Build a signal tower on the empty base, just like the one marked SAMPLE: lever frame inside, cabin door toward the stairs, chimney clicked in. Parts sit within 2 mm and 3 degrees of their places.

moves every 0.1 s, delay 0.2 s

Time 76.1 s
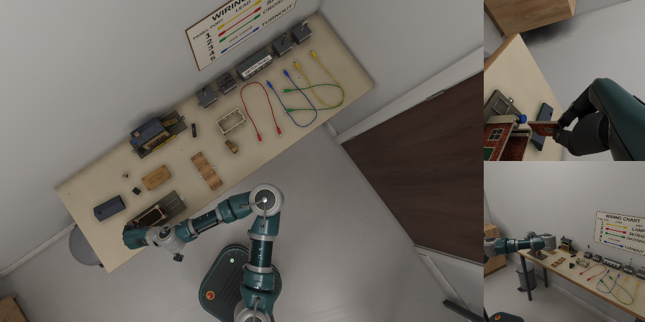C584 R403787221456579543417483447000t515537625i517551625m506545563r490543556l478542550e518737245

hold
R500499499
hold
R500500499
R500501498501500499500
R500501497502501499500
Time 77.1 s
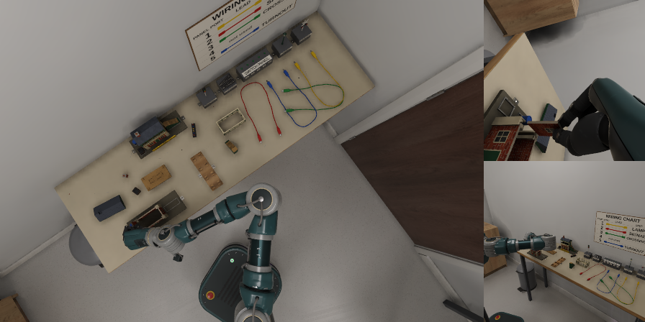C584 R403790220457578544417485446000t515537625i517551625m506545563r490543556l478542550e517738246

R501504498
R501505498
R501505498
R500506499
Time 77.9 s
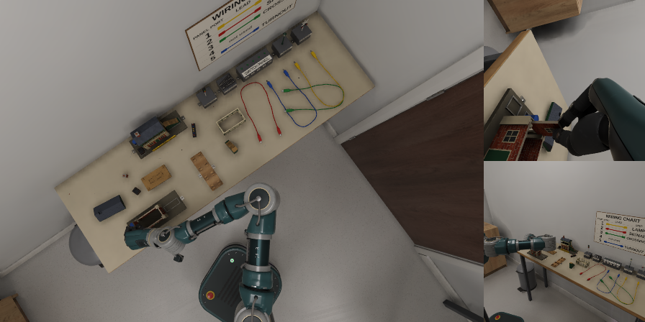C584 R403794220458578546417487446000t515537625i517551625m506545563r490543556l478542550e515740246

R501505499
R501505499
R500506499
R500506498
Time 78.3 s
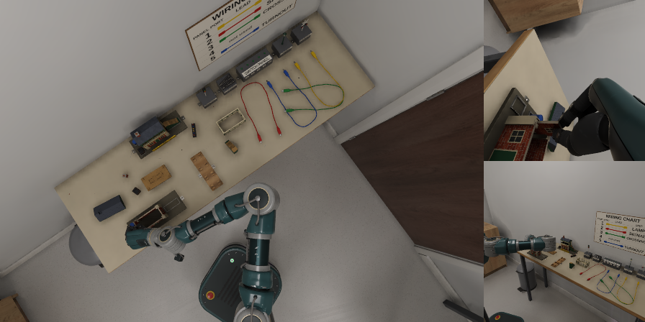C584 R403797220458578546417487446000t515537625i517551625m506545563r490543556l478542550e515741246

R500505498
R501505499
R500505499
R500505499
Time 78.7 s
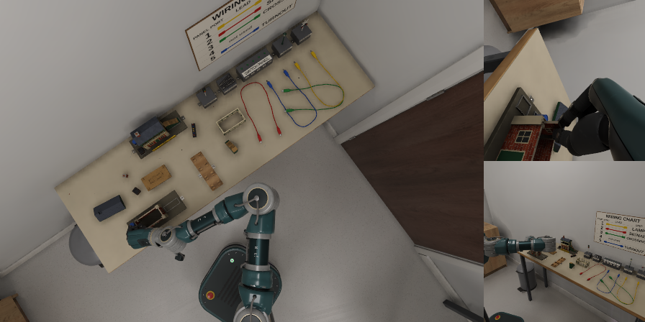C584 R403799220458578546417487446000t515537625i517551625m506545563r490543556l478542550e515742246

R500506499
R501506499
R501506499
R500505499
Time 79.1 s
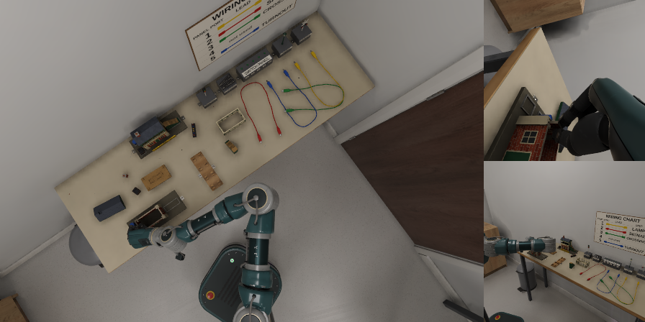C584 R403801220458578546417486446000t515537625i517551625m506545563r490543556l478542550e514743246

R501505499
R501503499
hold
hold
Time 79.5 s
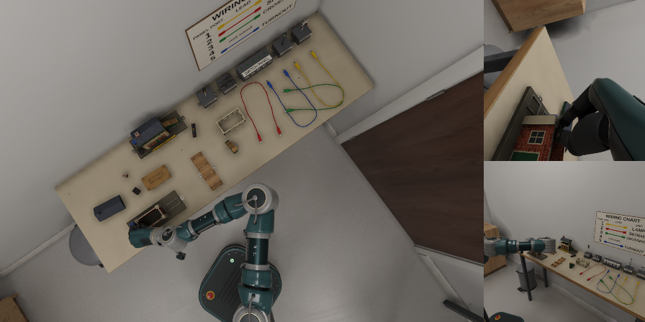C584 R403804220458578546417486446000t515537625i517551625m506545563r490543555l478542550e514745246

Rt501506498i500498499
Rt501500500i500501500
Rt500499500
Rt500498500i500502501
Rt500498500i499503501
Rt500498500i499504501
Rt500493500i498513500m500499504r500499504l500499503
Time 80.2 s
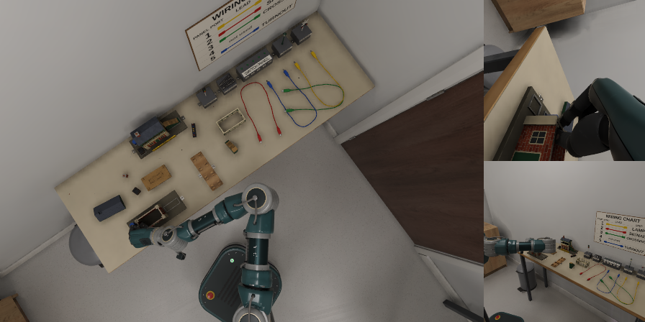C584 R403804220458578546417486446000t515535625i517553626m506545563r490543556l478542550e514745246

Rt501495500i499511500m500498507
Rt501499500i500505499m500500505r500498507l501498506
Rt500502500i500499499m500500504r500499504l500499503
Rm500501503r500500504
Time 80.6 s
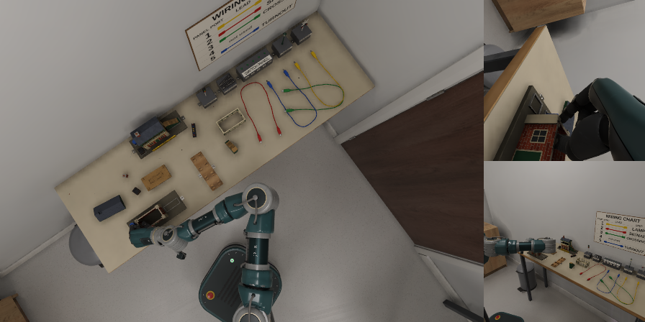C584 R403804220458578546417486447009t515530625i515564626m506544568r490542559l478541553e514745246

Rm500500502r500500502l500500502
Rm500500502r500500502
Rm500500502r500500502
Rr500500502l501500502
R500495498t500495500i499505500m500500502r500499501
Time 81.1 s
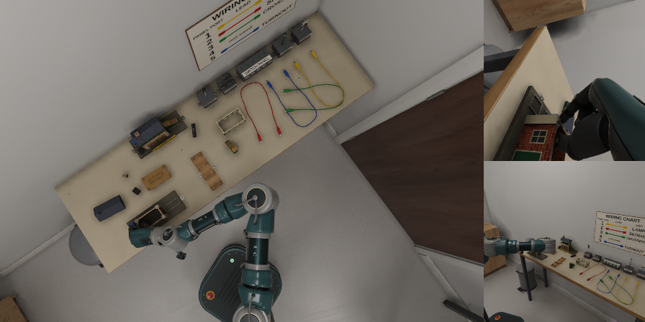C584 R403804220458578546417486447006t515532625i515562625m506544572r490541565l478539558e514745246

R500486498t500490500i499510500e502490501
R505479503i500509500e509485500
R515478511500499500500i500506500
R528482520500499499500
R537487528500499499500
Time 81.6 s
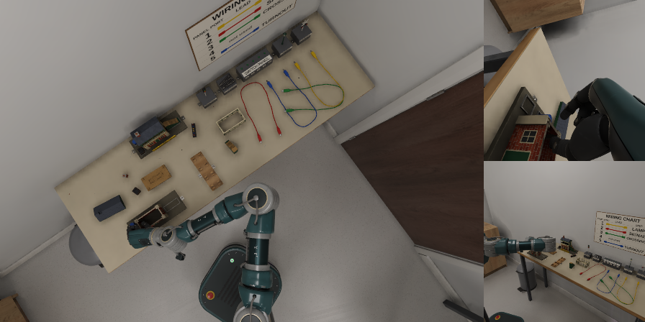C584 R403799221458578546417486446018t515524625i515570625m507544574r490540566l479539559e516742246

R542492532500498498500
R543496534499498498500
R543498534499498498500
R544499534500498498500
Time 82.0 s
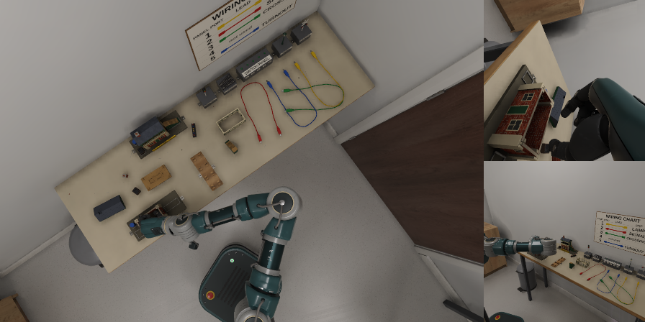C584 R418794232458579545418488445021t515522625i515572626m507544574r490540566l479539559e535737242

R544499534500498498500
R544498533500498498500e536510475
R544498533500498498500e531513476
R544498533500498498500
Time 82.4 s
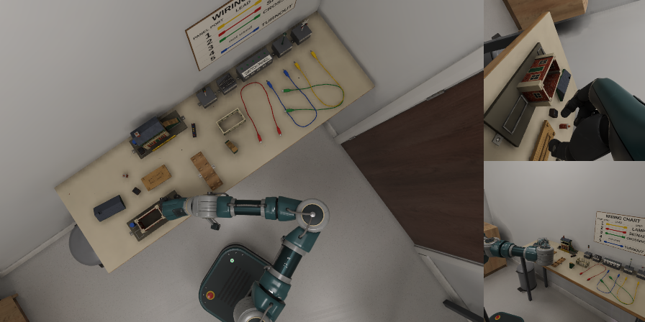C584 R436793247459580544419490443021t515522625i515572626m507544574r490540566l479539559e554739232

R544499533500498498500
R544499534500498497500
R544498534501498497500
R544498534500498498500
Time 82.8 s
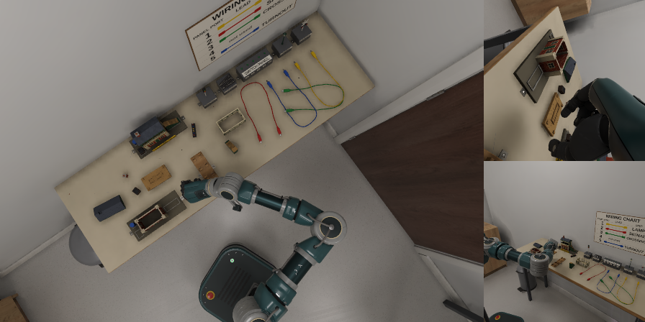C584 R455793261460581542420491441021t515522625i515572626m507544574r490540566l479539559e565744223

R544499534500498498500e505509493
R542500533500498498500
R539502530500499497500
R534503527500499497500
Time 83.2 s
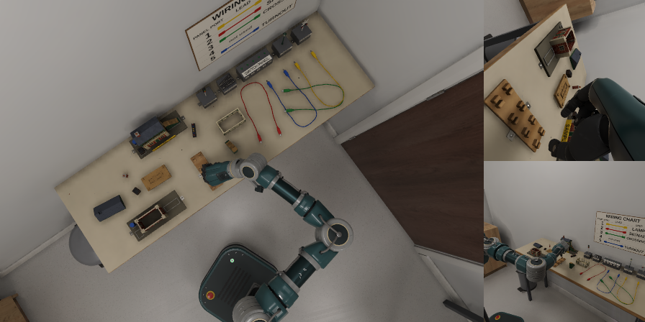C584 R473793276461582541422493438021t515522625i515572626m507544574r490540566l479539559e569747218

R529504523
R524506518501499499500
R518508513
R511509508500500499500
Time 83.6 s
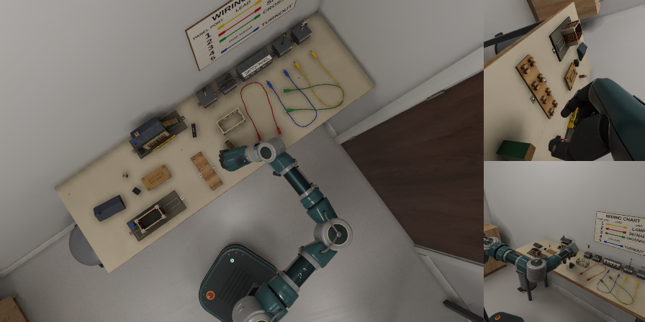C584 R488794288462584540423495437021t515522625i515572626m507544574r490540566l479539559e568747219

R505507503500500499500
R501503500
R500500499
hold
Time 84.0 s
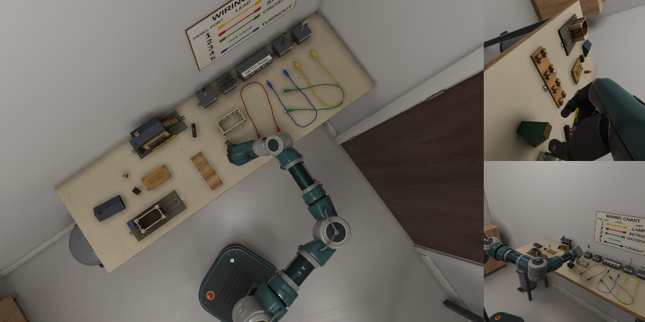C584 R493798292462584540423496436021t515522625i515572626m507544574r490540566l479539559e567747220

hold
R499505501500500499500
R498511503501500498500
R497514504
R496513504t500503500i500497500
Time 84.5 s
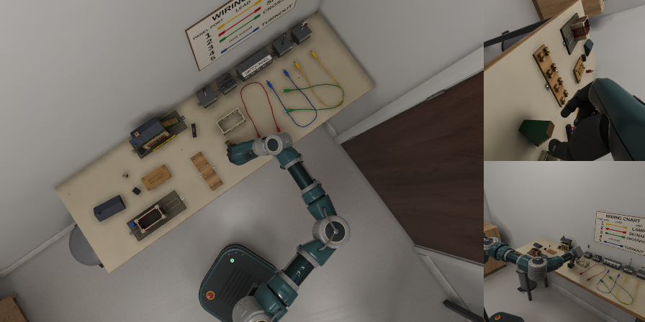C584 R493799293463584540423497436021t515522625i515572626m507544574r490540566l479539559e567747221

R497511502t500505499i500496499
R498508501t501511498i501491498m500499498r500501498l500500498
Rt500503500i500498500m500499500r499500500l500499500
Rt501506499i501494499m500500499r500500499l500500499
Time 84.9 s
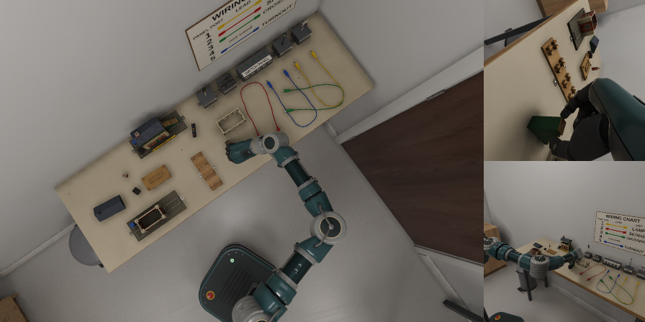C584 R492805295464584541423498436016t515526624i515569625m507544574r490540566l479539559e564746223

Rt500495501i500503501m500500501r500500501l500500501
Rt500502501i500498501
hold
Rt500505500i500496500
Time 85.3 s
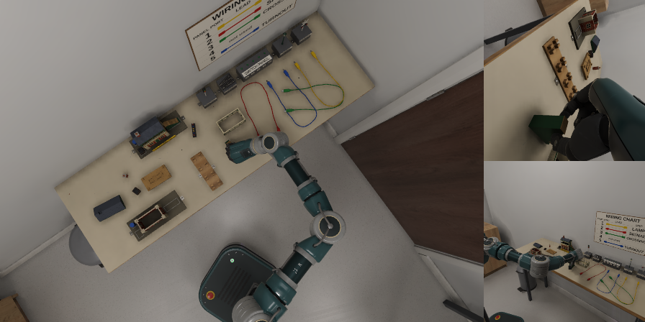C584 R492805295464584541423498436011t515529624i516566625m507543573r490540565l479539559e564746223

Rt500506500i500494500
Rt500502499i500498499
Rt501508497i501492497m500500499r500500499l500500499
Rt501515495i502486495m500500497r500500497l500500497
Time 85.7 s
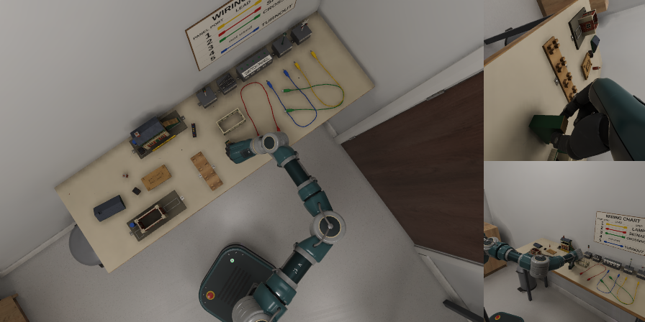C584 R492805295464584541423498436007t515532625i515564626m507543574r490540566l479539559e564746223

Rt502518494i503483494l501500497
Rm500500497r500500497
Rm500500497r500500497l501501498
Rm500500497l501501498
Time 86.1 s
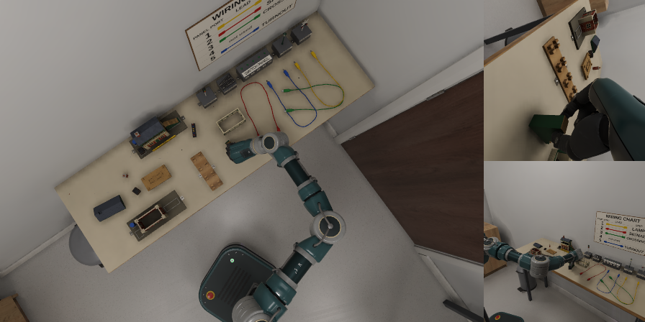C584 R492805295464584541423498436005t515533624i516562625m507543571r490540563l479539557e564746223

Rm500500497r500500497l500500498
Rm500500497l500500498
Rm500500497r500501497l500500498
hold
R499499498m500501498l500501498
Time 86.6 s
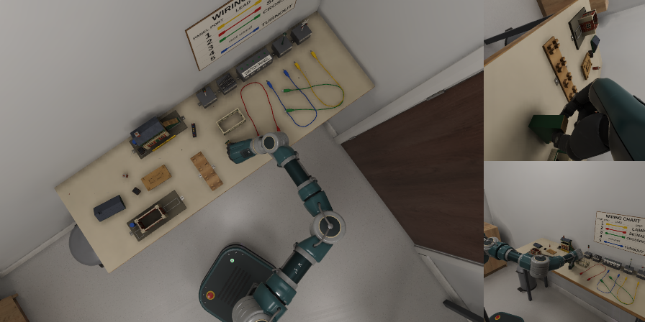C584 R492805295464584541423498436005t515533624i517563625m507544566r490540559l479540553e564746223

Rm500501498r499501498
hold
hold
R499491498500501500500m500501499r500502499l500501500
R497483496500502500500
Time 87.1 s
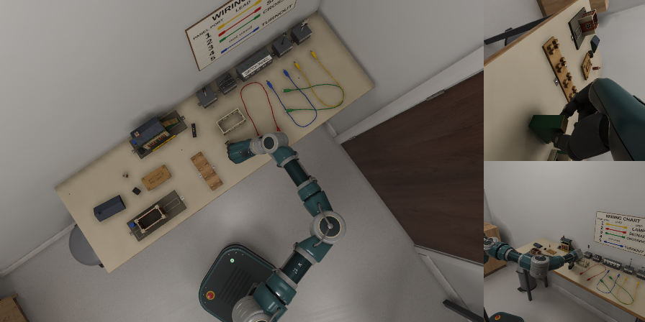C584 R492805295464584541423498436005t515533624i517563625m507544563r490542556l478541551e564746223

R491481490500506500500
R485484485500511500500
R479488480500515499500
R476491477500517499500e511502488
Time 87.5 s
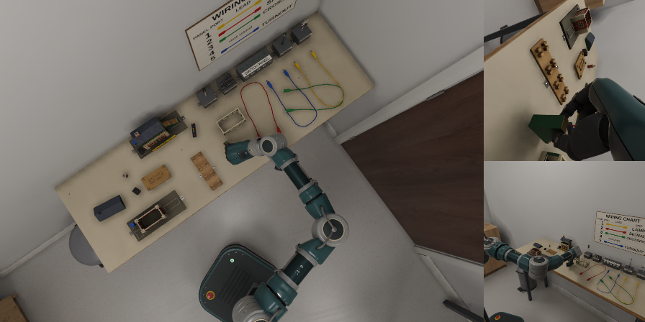C584 R489800293467584543419498441006t515533624i517563625m507545562r490543556l478542551e566746222

R473494476500519500500e509497491
R473496476500520501500e506493494
R473497475500519500500
R473497475500519500500
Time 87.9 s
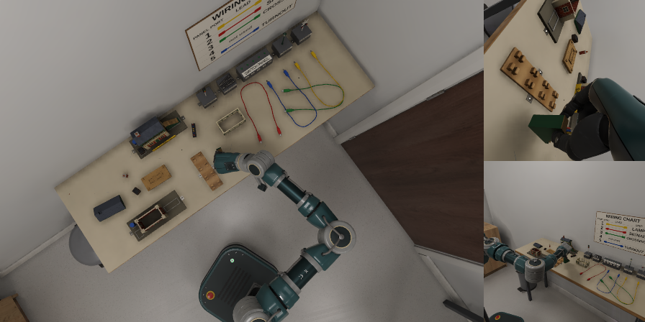C584 R480797284479584550407499463006t515533624i517563625m507545562r490543556l478542551e570746217

R472499475500518500500e494492508
R472499476500518500500e490500511
R473498477500519500500e486506514
R473497477501520500500e480502519
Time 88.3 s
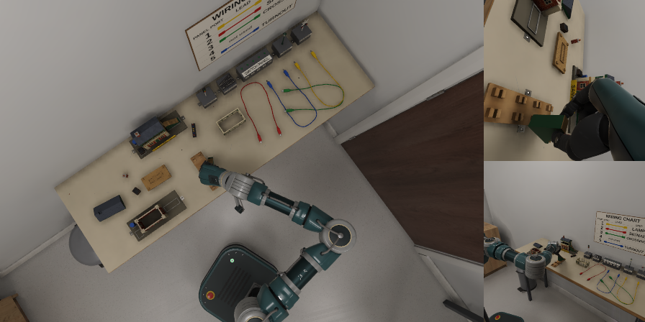C584 R469796274493584553401499489006t515533624i517563625m507545562r490543556l478542551e570741218

R472498477501520500500
R472498477500520500500
R472498477500520500500
R473498477501520500500
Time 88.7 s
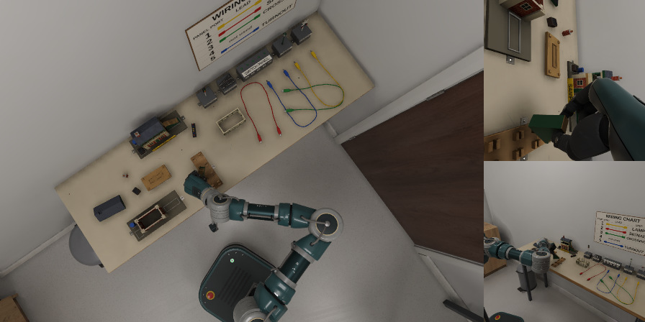C584 R458795265508584554401499516006t515533624i517563625m507545562r490543556l478542551e561741226

R473498477501519500500
R473498477501519500500
R473498477500520500500
R474498477500520500500
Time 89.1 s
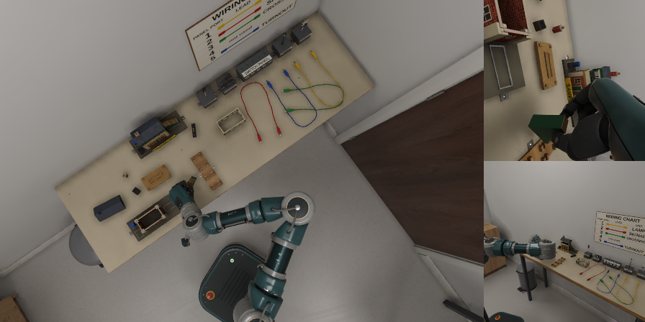C584 R447795256522584550410498543006t515533624i517563625m507545562r490543556l478542551e541736239

R474498478500519499500t503517495
R476500479500518499500e438491504
R478501481500516500500e444491499
R481502483501514500500
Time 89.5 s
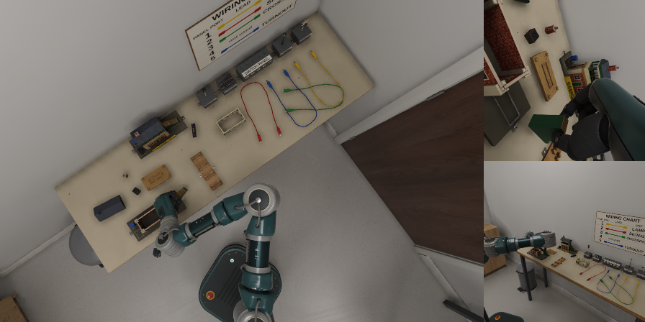C584 R437795247535584541425499566006t516533624i517563625m507545562r490543556l478542551e515733246

R484505485501512500500
R487508488500510499500
R491510492500506499500
R496511495500503500500
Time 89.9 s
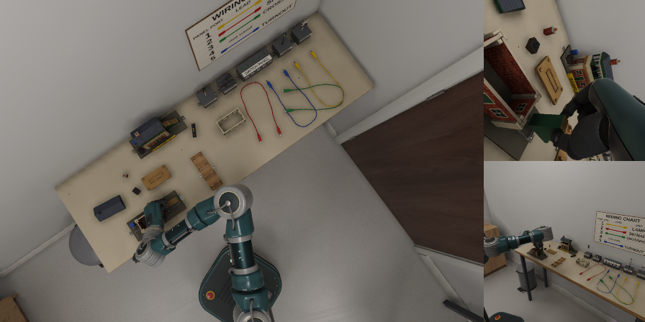C584 R429797240542584534439498579006t516533624i517563625m507545562r490543556l478542551e494731245

R499507498
hold
hold
hold
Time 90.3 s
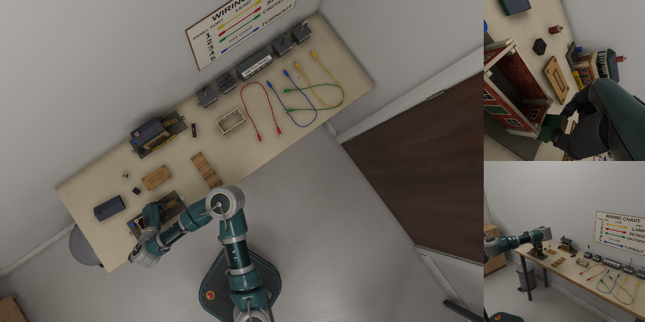C584 R427800239544584532443499582006t516533624i517563625m507545562r490543556l478542551e488734244

R500500498
R500501497500499500500
R499502497500498501500
R499503497500498501500
R499503497500499501500
R499504498
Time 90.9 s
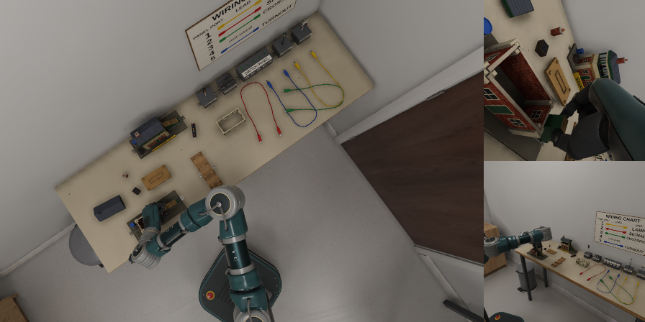C584 R427801238543584533441498581006t516533624i517563625m507545562r490543556l478542551e488734244

R500504499
R501505499
hold
R500502498
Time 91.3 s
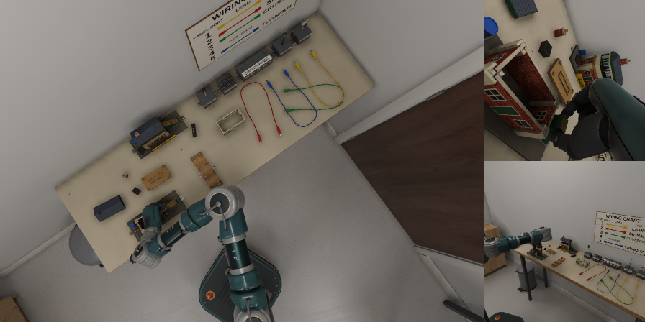C584 R427803238542585533441498581006t516533624i517563625m507545562r490543556l478542551e488735244

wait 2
Rt502513496i501487496
Rt500505499i500495499
Rt500499500i500501500
R501500499t500499500i501501500
Rt501498500i501502500
Rt501498500
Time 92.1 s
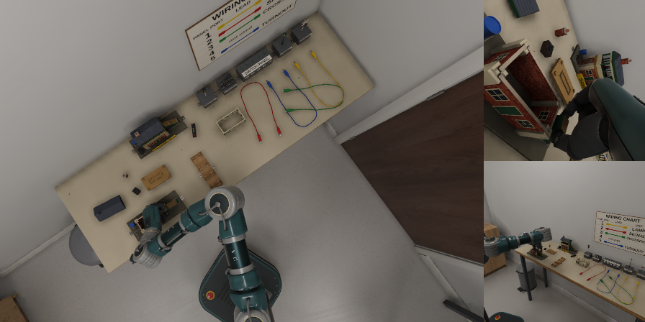C584 R427804238542585533441498581008t515532625i516564625m507545562r490543556l478542551e488735244

Rt500494500i500505500m500500501r500499501l500500501
Rt499493500i499505500m500499505r500498504l501498503
Ri499503500m500499506r500499503l500499503
Rm500500506r500498506l501498505
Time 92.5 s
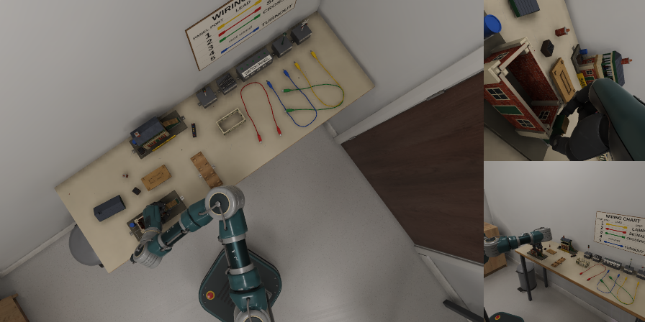C584 R427804238542585533441498581014t516527625i516568625m507545563r490543556l478542552e488736244

Rm499500506r500499504l500499503
Rm499499505r500500504
Rm500500502r500500502l500500502
Rm500500502r500500502
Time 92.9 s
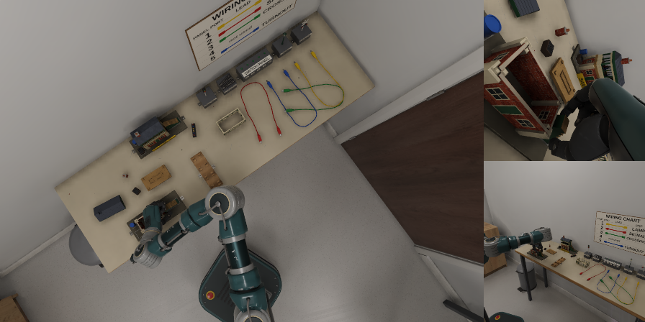C584 R427804238542585533441498581018t515524625i516570625m506544571r490541563l478539556e488736244

Rr500500502
R500498499t500498500i500502500r500500502l501500501
R500492499t500495500i500505500l501500501
R499483499i499505500e502490500
R491478501501498501500i499503500l500500501
R481478505501495501500
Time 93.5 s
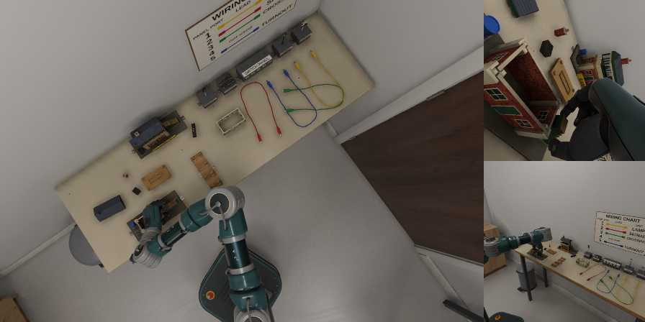C584 R427803238542585533441498581021t515522625i516572625m506544574r490541566l479539559e488735244

R468486511502491501500
R458494515503489502500
R454503516503488503500e482499495
R455508516503488504500
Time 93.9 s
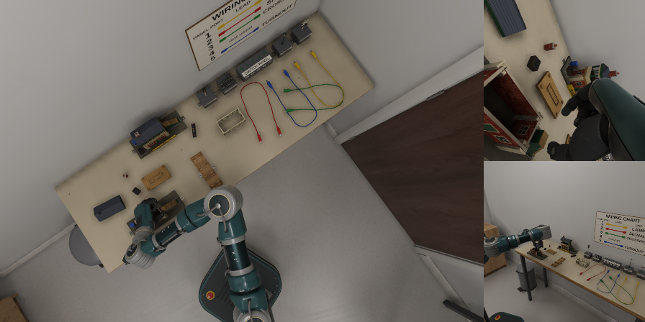C584 R419795241539584537436496576026t515519625i515575625m506544574r490541566l479539560e486731244

R461512514503489504500
R468516512503491503500
R476519508502493502500
R484521505501495502500
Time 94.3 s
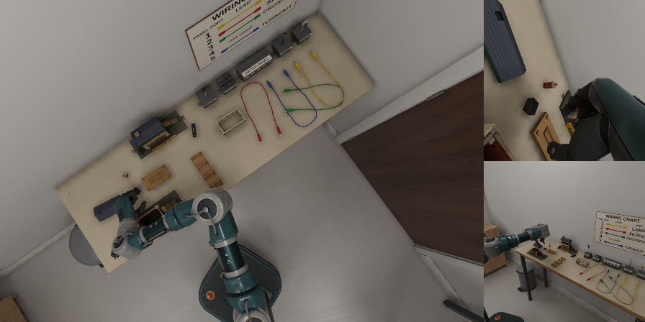C584 R401797248529584546424491565026t515519625i515575625m506544574r490541566l479539560e479732241

R492519502e494509498
R497515500e495505498
R499508499e497503499
hold
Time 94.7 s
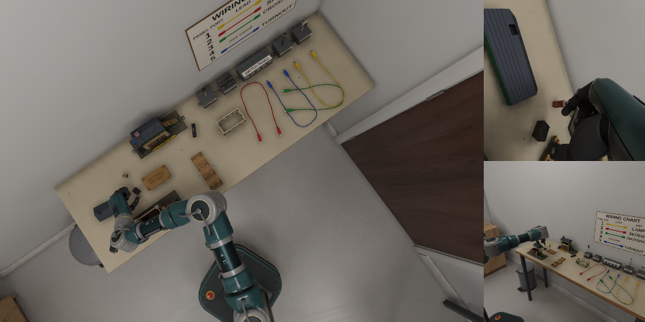C584 R393806251524584549420488559026t515519625i515575625m506544574r490541566l479539560e475736240

hold
hold
R502503500501499500500
R504508502
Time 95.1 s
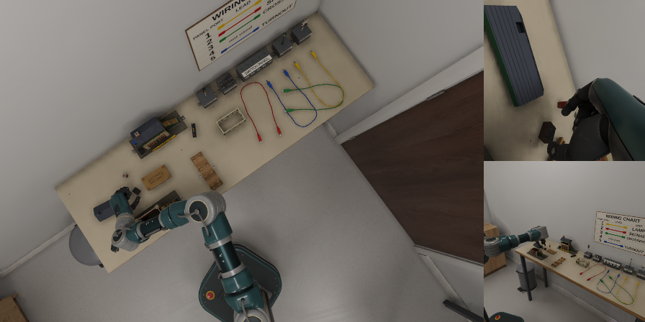C584 R392808251524584549420488559026t515519625i515575625m506544574r490541566l479539560e474737240

R506512504
R505511504t500504500i500497500
R503509503t500505499i500496499
R502507502t501510499i501492499m500500498r500500498l500500498
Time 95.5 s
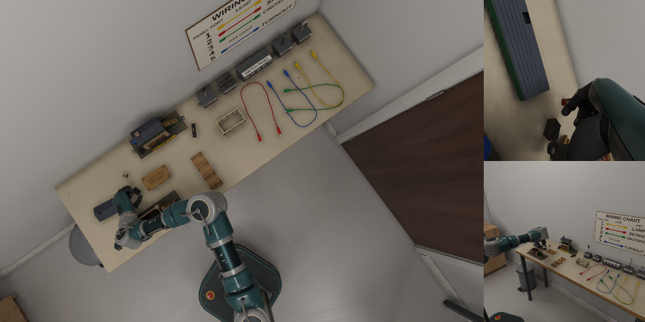C584 R394811253523584550420488558026t515519625i515575625m506544574r490541566l479539560e475739240

Rt500502500i500499500m500499500r500499500l501500500
Rt500504500i500496500m500500499r500500499l500500499
R501500499t500500501i499500500m500500501r500500501l500500501
Rt500503500i499496500m500500501
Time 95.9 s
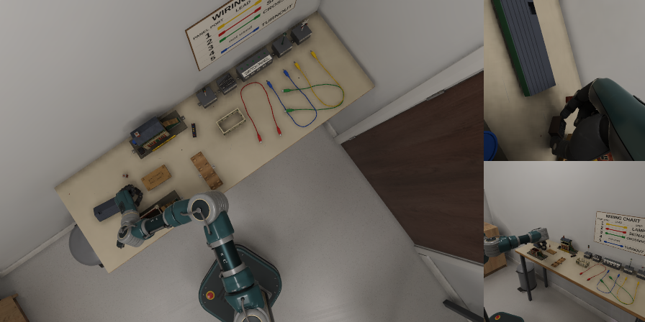C584 R394814254523584550420488558015t515526624i515569625m506543573r490540565l479539559e475740240

Rt501504500i500497500
Rt500505500i500496500
Rt501500500i501500500
Rt501504499i501495499r500500499l501500499
Rt502508498i501491498m500500497r500500497l501500497
Rt502507498i501492498
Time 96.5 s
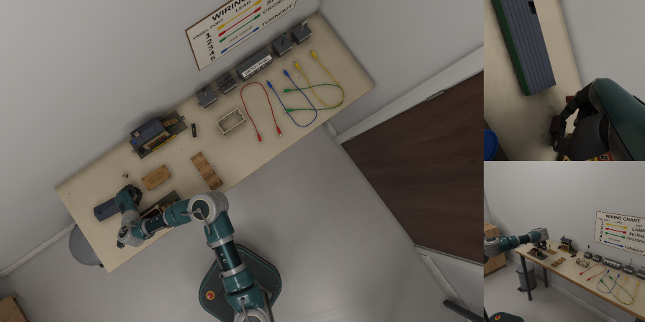C584 R395814254523584550420488558012t514529625i515568625m506543574r490540566l478539560e475740240

Rt501505499i500496499m500500497r500500497l500500497
Rm500500497r500500497l500500498
Rm500500497r500500497l500501498
Rm500500497r500501498
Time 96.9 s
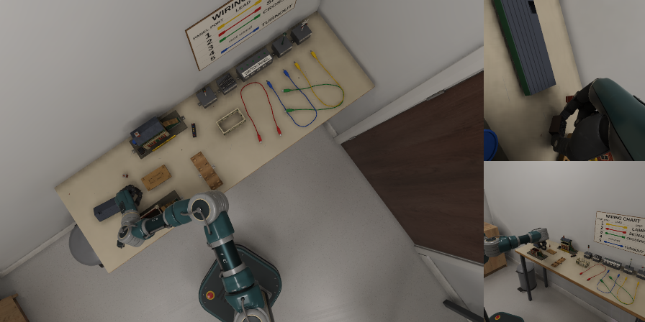C584 R395814254523584550420488558011t514529624i516566625m506543571r490540563l479539556e475740240

hold
R500498499
R500491498
R500483495500501500500
R501476486500503500500
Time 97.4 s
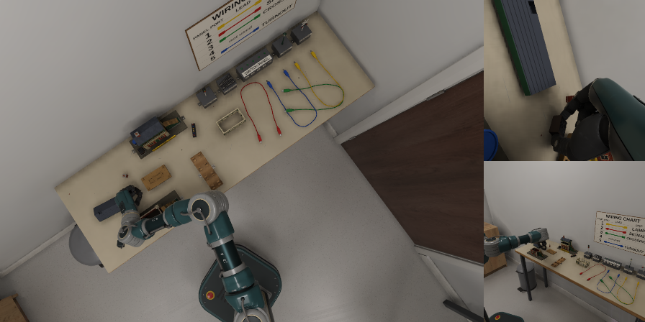C584 R395814254523584550420488558011t514529624i515567625m506543567r490541560l479540554e475740240

R502474476500505500500
R502472464500507500500t501505499i500495499m500501500
R503472457500509500500t501506499i501494499m500501499r499501499l500500499e477487489
R503475451501511499500t501507498i501493498m500501498r499501498l500501498
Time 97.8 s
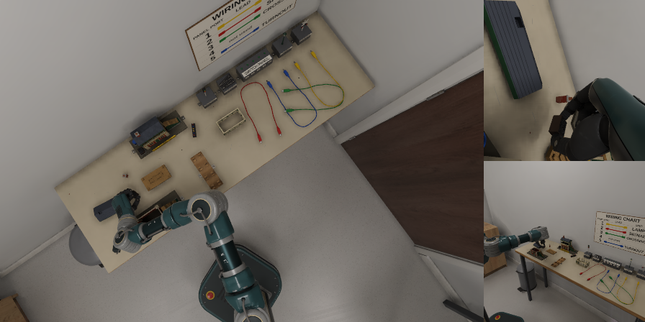C584 R395805249525584549422488561011t515529624i515567625m506543567r490541560l479540554e475737240

R504478449501512499500t501508498i501491498m500501497r500501497
R504487448500512499500t501509498i501490498l500501498e467498481
R504498451500511499500t501511497m500500498r500501498e466493478
R503513461500509500500e468492477
